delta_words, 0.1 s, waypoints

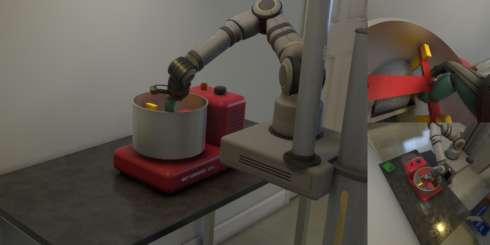R -24 554 1599, -5 100 -1, -10 0 100, 37, tips 12 15 104, 19 66 106, 5 65 104. Base. Camera 731, 1 33 94, 100 -4 0

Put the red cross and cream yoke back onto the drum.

R right 0 cw 1 open 12t501491500i501508500m500509501 B500501500
